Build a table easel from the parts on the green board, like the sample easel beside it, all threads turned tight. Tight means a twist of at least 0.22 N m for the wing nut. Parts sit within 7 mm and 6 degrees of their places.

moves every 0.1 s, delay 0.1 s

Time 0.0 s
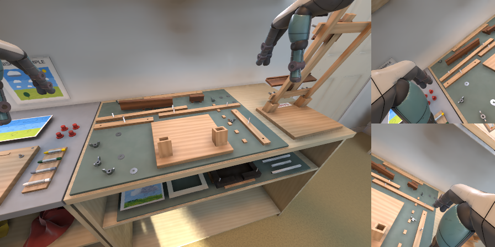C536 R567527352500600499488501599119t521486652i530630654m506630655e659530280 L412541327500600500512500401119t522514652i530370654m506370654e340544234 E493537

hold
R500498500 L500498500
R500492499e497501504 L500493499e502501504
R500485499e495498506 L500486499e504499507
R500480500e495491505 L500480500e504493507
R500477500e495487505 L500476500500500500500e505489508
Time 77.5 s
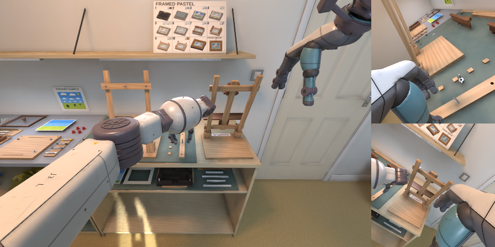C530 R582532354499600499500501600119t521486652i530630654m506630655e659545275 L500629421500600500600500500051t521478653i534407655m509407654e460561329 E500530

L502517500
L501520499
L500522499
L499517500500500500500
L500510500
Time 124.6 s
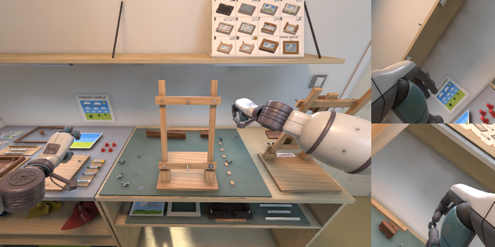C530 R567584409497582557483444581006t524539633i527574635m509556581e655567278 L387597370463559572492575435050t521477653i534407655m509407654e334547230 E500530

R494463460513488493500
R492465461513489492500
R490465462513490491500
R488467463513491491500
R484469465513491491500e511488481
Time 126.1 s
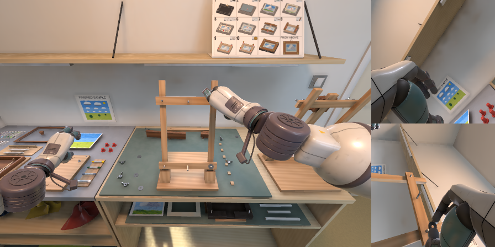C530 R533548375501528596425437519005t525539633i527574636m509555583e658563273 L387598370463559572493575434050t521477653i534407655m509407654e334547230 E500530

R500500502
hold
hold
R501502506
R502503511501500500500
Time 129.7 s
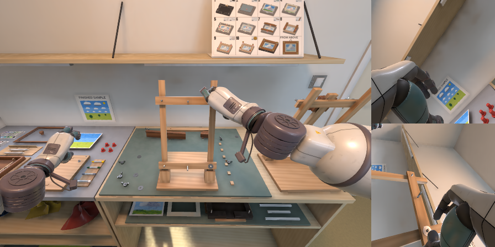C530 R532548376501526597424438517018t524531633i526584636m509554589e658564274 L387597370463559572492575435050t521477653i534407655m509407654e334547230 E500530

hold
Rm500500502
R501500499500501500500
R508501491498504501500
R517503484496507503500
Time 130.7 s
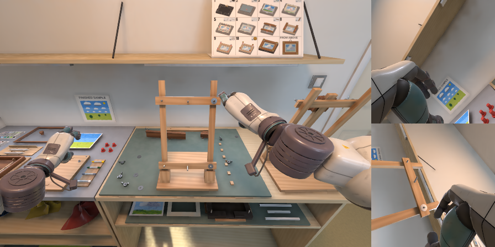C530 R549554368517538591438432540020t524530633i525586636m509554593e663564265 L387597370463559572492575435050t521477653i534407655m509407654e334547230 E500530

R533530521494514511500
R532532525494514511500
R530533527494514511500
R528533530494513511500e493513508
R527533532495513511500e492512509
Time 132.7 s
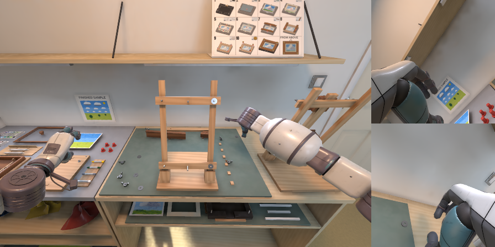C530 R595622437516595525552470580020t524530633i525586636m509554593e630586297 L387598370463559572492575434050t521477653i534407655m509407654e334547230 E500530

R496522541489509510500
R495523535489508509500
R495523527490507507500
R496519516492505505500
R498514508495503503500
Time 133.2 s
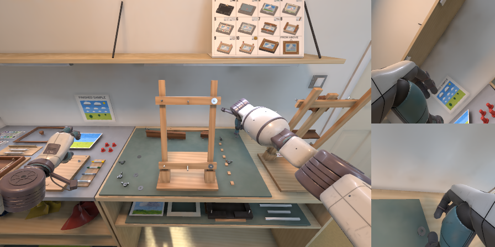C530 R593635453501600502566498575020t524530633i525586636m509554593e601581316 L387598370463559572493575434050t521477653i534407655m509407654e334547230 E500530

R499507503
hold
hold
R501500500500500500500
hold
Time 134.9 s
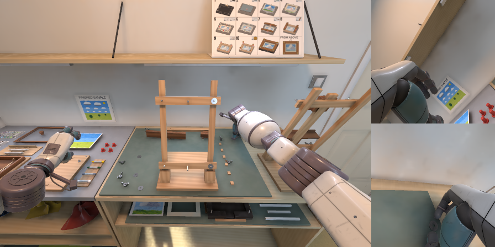C530 R591646454498600499568502574020t524530633i525586636m509554593e590582320 L387598370463559572492575434050t521477653i534407655m509407654e334547230 E500530

hold
R500501500
R501501500
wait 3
Rt500503500i500496500
Rt500505500i501495500
Ri501495500
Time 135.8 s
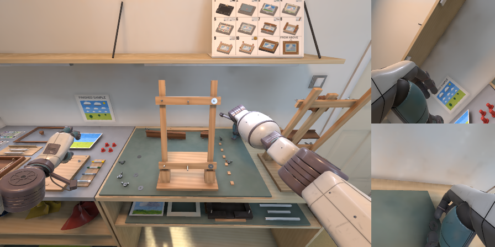C530 R591646454498600500568502574017t524532633i525584635m509554593e590582320 L387598370463559572492575434050t521477653i534407655m509407654e334547230 E500530

Ri501495500
Rt500502500i500495500
Ri500495500
Rt500502500i500495500
Rt500503500i501495500
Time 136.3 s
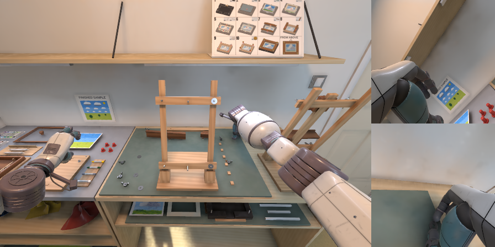C530 R591646454498600499568502574009t524536633i526576635m509554593e590582320 L387598370463559572492575434050t521477653i534407655m509407654e334547230 E500530

Rt500503500i501495500
Rt500501500i500498500
Rt500501499i500498499m500500499
Rt500503498i500497498m500499496
hold
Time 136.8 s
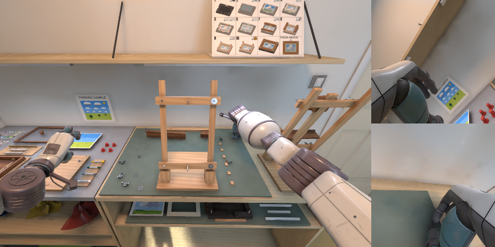C530 R591646454498600499568502574007t524537634i527573636m509554592e590582320 L387598370463559572492575435050t521477653i534407655m509407654e334547230 E500530

Rt501505498i501495498m500500496
Rm500500496
Rm500500496
Rm500500496
R500499500
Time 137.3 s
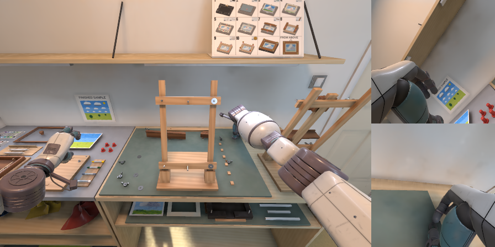C530 R591646454498600499568502574006t524537633i527573636m509554585e590582320 L387598370463559572492575435050t521477653i534407655m509407654e334547230 E500530

R500496500m500500497
R500491500
R500484500m500501498
R498482495502498500500
R493484486505495499500e538510483
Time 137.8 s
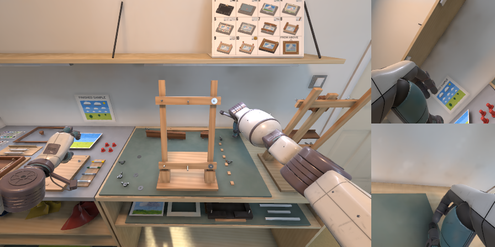C530 R591642454498600500568501574007t524537633i527573636m509555582e592581319 L387598370463559572492575435050t521477653i534407655m509407654e334547230 E500530

R492488475507493498500
R492488466509491498500
R492489460510490498500
R490489454510489498500
R489488449511488497500e554511455
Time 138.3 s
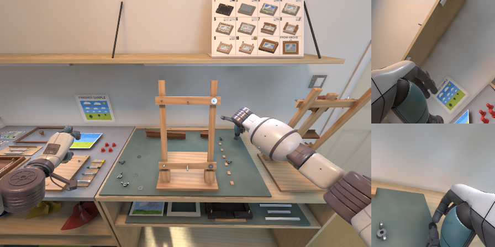C530 R587634439502599516556485582007t524537633i527573636m509555581e617590305 L387598370463559572492575435050t521477653i534407655m509407654e334547230 E500530

R489488446511487496500e552505453
R488489445511487496500e546503454
R486489446511487496500e540501456
R485491448511487495500e535499458
R483490451511487494500e530497461
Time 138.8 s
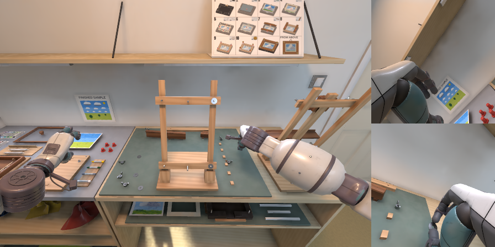C530 R581626412505592538534462586007t524537633i527573636m509555581e642593281 L387597370463559572492575435050t521477653i534407655m509407654e334547230 E500530

R482490452511487493500e526496464
R480491453511487493500e523496467
R479492455511487493500e520496470
R478492456511487492500e516497473
R476492457511487491500e513497475
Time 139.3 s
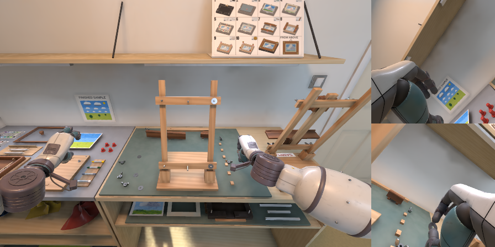C530 R571621388506581558508441581007t524537633i527573636m509555581e655591263 L387598370463559572492575435050t521477653i534407655m509407654e334547230 E500530

R474492458511488491500e510498479
R473492459511488491500e508500482
R470494460511488490500e505503485
R468493461511489489500e502505489
R465493462511489489500e499507494
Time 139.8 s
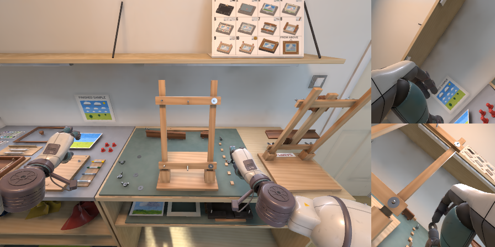C530 R557616367505566575480427566007t524537633i527573636m509555581e660591252 L387597370463559572492575435050t521477653i534407655m509407654e334547230 E500530

R462495464511490489500e496512498
R458495467510490489500e491516504
R455496471510491488500e486520509
R452498476509491488500e479524515
R450499482509492489500e475527519
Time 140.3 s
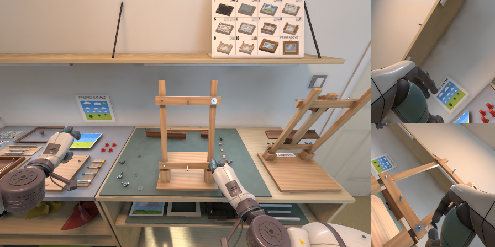C530 R535612350504549587453424545007t524537633i527573636m509555581e656598252 L387598370463559572492575435050t521477653i534407655m509407654e334547230 E500530

R448501488508493490500e469529524
R447502493507494491500e465528528
R447503498506495491500e461526530
R447505503506496491500e459523530
R448506509506496492500e458519531
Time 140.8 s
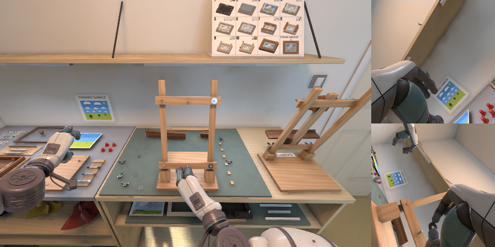C530 R506612346502537593436429529007t524537633i527573636m509555581e639613266 L387597370463559572492575434050t521477653i534407655m509407654e334547230 E500530

R450508513505496492500e459515530
R457508519504496492500e464509527
R465508522504497493500e471503523
R479507522503498495500e483498517
R491506518502498497500e493496510
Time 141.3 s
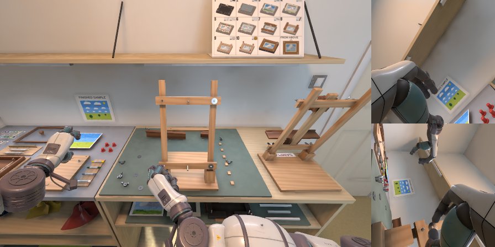C530 R483616355502527596425437519007t524537633i527573636m509555581e619621280 L387598370463559572492575434050t521477653i534407655m509407654e334547230 E500530

R499504511
hold
R501500500
hold
R500500501
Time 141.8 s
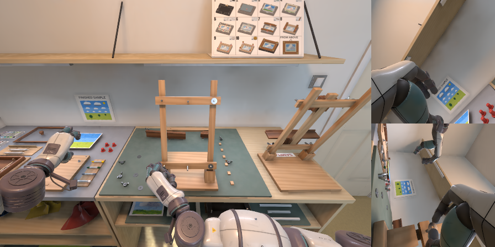C530 R482617359501526596424438518007t524537633i527573636m509555581e617620283 L387597370463559572492575435050t521477653i534407655m509407654e334547230 E500530

R499502507
R499503512
R499502510
hold
hold
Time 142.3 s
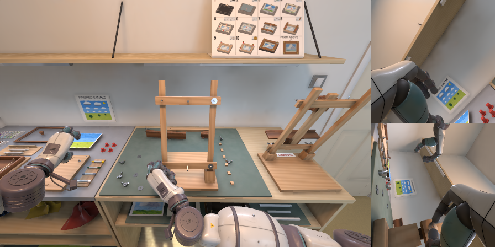C530 R482618362501526596424438518007t524537633i527573636m509555581e616620284 L387598370463559572492575434050t521477653i534407655m509407654e334547230 E500530

hold
hold
R500500500499501499500
R501501501
R500501502
R500501503
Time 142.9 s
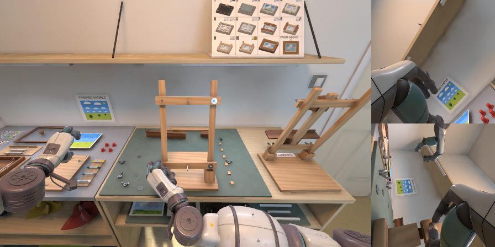C530 R482618362502527596423439519007t524537633i527573636m509555581e616619284 L387597370463559572492575434050t521477653i534407655m509407654e334547230 E500530

R500500504
R500501504
hold
hold
hold
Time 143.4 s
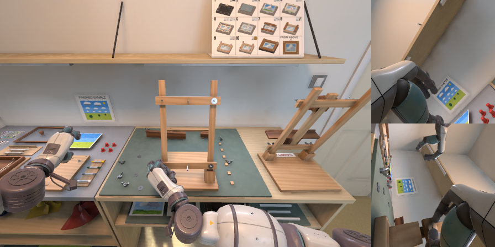C530 R482619364502527596423439519007t524537633i527573636m509555581e615619284 L387598370463559572492575434050t521477653i534407655m509407654e334547230 E500530

R500500502
R500501505
hold
hold
hold
Rt501502500i500498499
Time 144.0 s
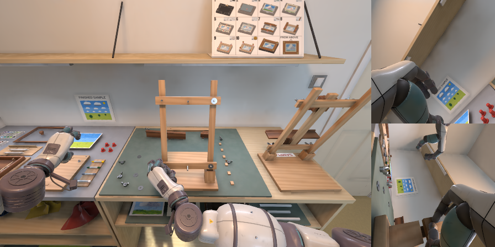C530 R482619365502527596423439519007t524537633i527573636m509555581e615619285 L387598370463559572492575434050t521477653i534407655m509407654e334547230 E500530

Rt500499500i500499500
Ri500501500
hold
Rt500499500i500502500
Rt500498500i500502500
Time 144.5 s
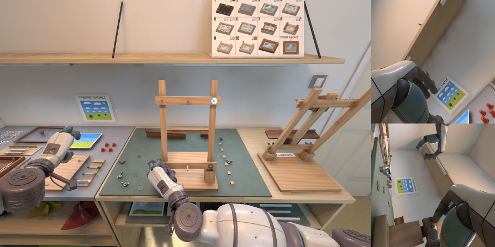C530 R482619365502527596423439519008t524536633i527574636m509555581e615619285 L387597370463559572492575434050t521477653i534407655m509407654e334547230 E500530

Rt500495500i499506500m500500501
Rt500492501i499511500m500499506
Ri499510500m500500507
Rt500497500i499508500m500500507
Rt500501499i499505499m500500506
hold
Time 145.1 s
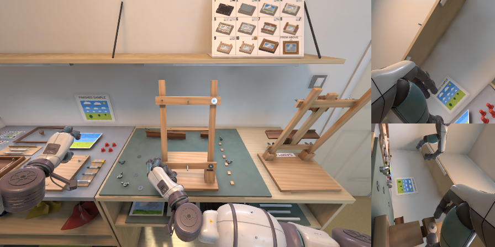C530 R482619365502527596423439519021t524529634i525587635m509554590e615619285 L387597370463559572492575435050t521477653i534407655m509407654e334547230 E500530

Ri500501500m500500503
Ri500499500
R500498492i500498500e502499500
R500494479i500498500e503500497
R500493477e503502495
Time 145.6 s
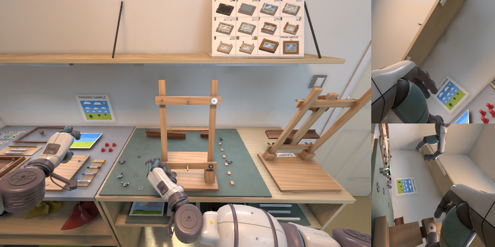C530 R482618363502527596423439519020t524530633i525587635m509554593e615619284 L387598370463559572492575434050t521477653i534407655m509407654e334547230 E500530

R500496487e501502497
Re500501499
hold
hold
hold
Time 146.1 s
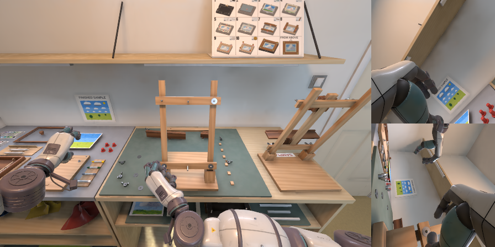C530 R482617358502527596423439519020t524530633i525586635m509554593e616620283 L387598370463559572492575434050t521477653i534407655m509407654e334547230 E500530

hold
Lt500504501i498494501m500505498
Lt500515502i495482502m499523485
Lt500524502i493475501m498533465
Lt501527499i493472498m500532447
Lt501523496i493481496m500517460
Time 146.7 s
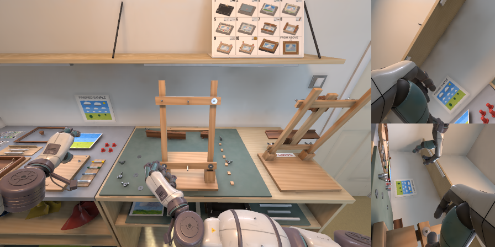C530 R482617358502527596423439519020t524530633i525586635m509554593e616620283 L387598370463559572492575434061t521491655i530390657m508429638e334547230 E500530

Li497489497m501503478
Lt500507498i496496498m501502492
Lm501500494
Lt500496502i498507502
R508501496 L507503504497500499500t500489502i500510502
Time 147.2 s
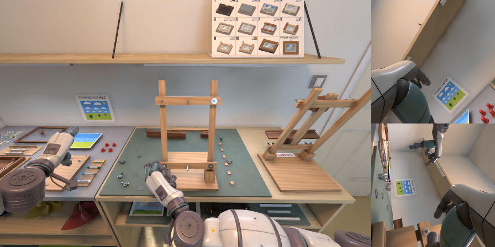C530 R482617358502527596423439519020t524530633i525586635m509554593e616620283 L387598370463559572492575434085t522514652i522371653m508446595e334547230 E500530

R520501490499499498500 L517507511493500498500t500486502i500513502
R533502482498498496500e536484485 L527510518488500496500t500487500i500512500
R541502477497498495500e545476481 L534512522485500495500t500490500i500510500
R546502477496497494500e549471476 L535514523483500494500t500491500i500510500
R549499482495497493500e550465474 L533515523482501493500t500491500i500510496
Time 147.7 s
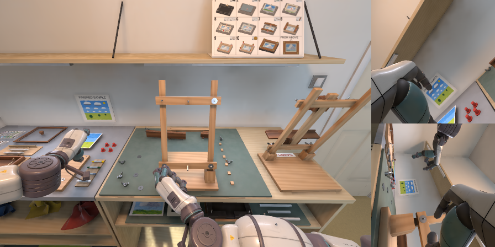C530 R494618351501530596420443519020t524530633i525586635m509554593e629614277 L397602376467571562496564424060t522497653i522388655m509446593e337544243 E500530

R550499489495498492500e549459474 L531516523482502493500t500491495i500511490
R551497496494498492500e547453474 L530515523483503493500t501490489i502510485
R553497502494498492500e544450473 L531516524483503493500t502491485i503509484
R553498505493498491500e539450472 L531519524483504492500t502494487i503508490
R552497509493498491500e534450471 L532518525484505492500t501494489i501503495
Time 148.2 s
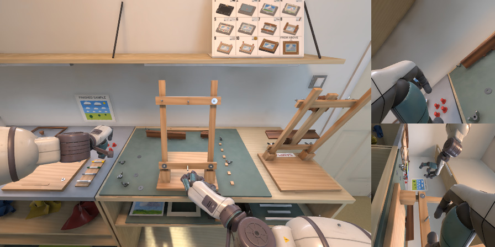C530 R521617346502538593412457519020t524530633i525586635m509554593e655592263 L414612388478591537499537407035t523481644i524406640m509446593e346537266 E500530

R551497511493499491500e528451473 L531519525484505492500t500494494i500503499
R550499514492499490500 L532523526484505492500i500504500
R549500517491499489500 L533527527485505492500t500497499e533494541
R548503522490499489500 L528530524487505493500
R545505525490499489500 L521532519490505494500t500497500
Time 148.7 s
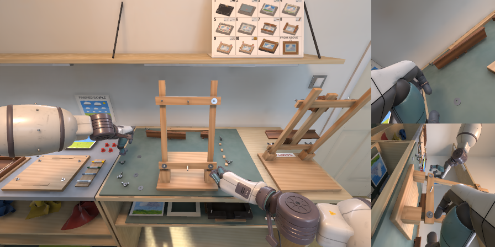C530 R548617352507549587405476521020t524530633i525586635m509554593e669568249 L432625400494599509494509401024t524474633i525413635m509446593e361533288 E500530

R541507525490499489500 L511531510494503496500t500499500i500501500
R536507522491500490500 L504524504498501498500t501497499i501504499m500500498
R529505515493500493500 L500514500t500499500i500499500m499500500e503506504
R522504507495500495500 Lt500499500i500499500m500500501
R513502503e501491499
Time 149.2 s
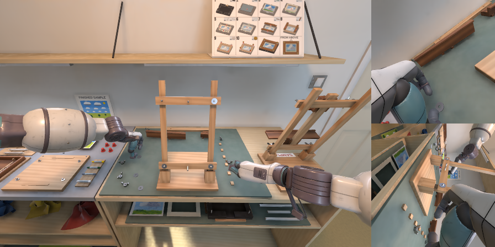C530 R570620363515559579402496522020t524530633i525586635m509554593e672555246 L439638405500600499489499401020t524470633i526416635m509445592e370537297 E500530

R505500501
R501501500499501500500
hold
hold
hold
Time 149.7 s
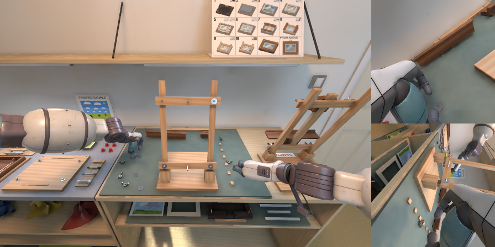C530 R573621364517561578403499522020t524530633i525586635m509554593e672553246 L439638405500600499489499401020t524470633i525414635m509445593e369537297 E500530

hold
L500500501
L500500501
hold
hold
L500507500
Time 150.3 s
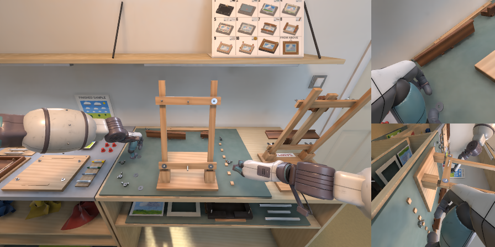C530 R573621364517561578403499523020t524530633i525586635m509554593e672553246 L439638405500600499489499401020t524470633i525414635m509445593e370537297 E500530

L500514500
L500517500
L500514501
L501510500
R500499500 L501508499
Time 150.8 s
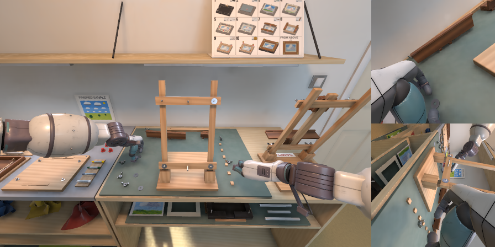C530 R573621364517561577403499523020t524530633i525586635m509554593e672553246 L439645405500600499489499401020t524470633i525414635m509445593e370540298 E500530

hold
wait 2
Lt500499500i500501500
Lt500495500i500504500
hold
Li500504501
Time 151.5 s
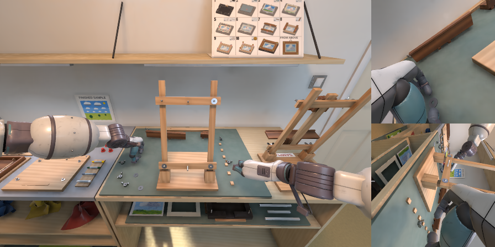C530 R573620364517561578403498523020t524530633i525586635m509554593e672553246 L439646405500600499489499401017t524468633i525416635m509445593e370542298 E500530

Lt500498500i500504501
Li501504500
Lt500498500i501505500
Lt500498500i501505500
L500501500t500497500
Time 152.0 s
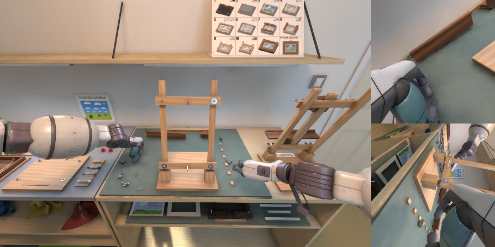C530 R573620364517561578403498523020t524530633i525586635m509554593e672553246 L439646405500600499489499401011t524464633i526421635m509445593e370542298 E500530

Lt500497500i500504500
Lt500497500i500505500
Lt500497500
Lt500501500i500500501
Lt500499499i500501499m500500498
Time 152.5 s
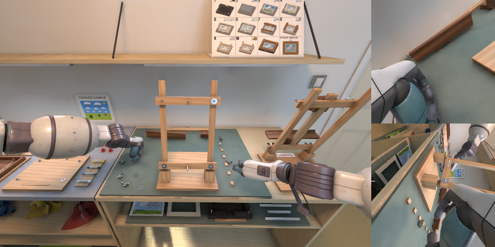C530 R573620364517561578403498523020t524530633i525586635m509554593e672553246 L439646406500600499489499401006t524461633i527425635m509445593e370542298 E500530

Lt500498498i500502498m500501496
Lt500496499i500504499
Lm500500496
Lm500500496
Li501504499m500500496
Lm500500496
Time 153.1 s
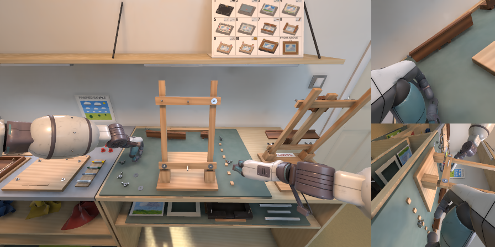C530 R573620364517561578403498523020t524530633i525586635m509554593e672553246 L439646405500600499489499401005t524461634i527426635m509446587e370541298 E500530

L500498500m500500496
L500494500
L500487500m500499497
L500480500t500498499i500502499m500499499e497486496
L501472496504503500500m500499501
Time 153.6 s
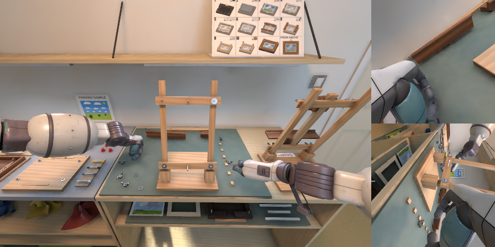C530 R573620364517561578403498522020t524530633i525586635m509554593e672553246 L439642405500600499489499401005t524461634i527426636m509445582e370540297 E500530

L501466492509506499500m500500503
L502461485513508498500
L503455480516509498500e469496464
L505453476517509499500e470498463
L507453475517509500500t501496498i501504498e473503464
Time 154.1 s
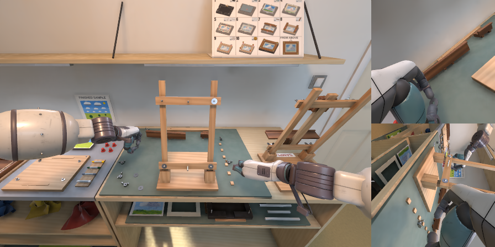C530 R573620364517561578403498522020t524530633i525586635m509554593e672553246 L441622399503598520477520405006t524461634i527426636m509445584e359536286 E500530

L509454475517509501500m500500499e476503465
L510450477517509502500t501495498m500500498
L511452476517509503500
L512455475517508504500m500500498
L513453476517507504500e487501476
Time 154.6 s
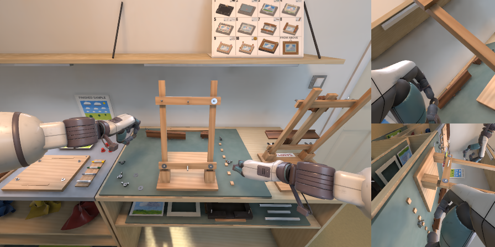C530 R573620364517561578403498522020t524530633i525586635m509554593e672553246 L446595388505587550461547421006t524461634i527426636m509445582e347537268 E500530

R500500500 L514453477516507505500e490498480
L516453478517507506500e492498483
L519454479517507507500
L521458480517506508500
L523462482516505508500
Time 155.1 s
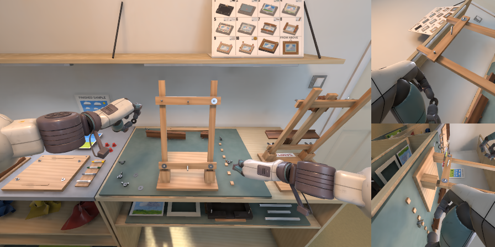C530 R573620364517561578403498522020t524530633i525586635m509554593e672553246 L454569376504568573447563444006t524461634i527426636m509445581e342537258 E500530

L527465485516505509500
L531469487516505509500t500496498e508494515
L536475491517504509500e512493524
L539481496516504510500
L538490502515503510500
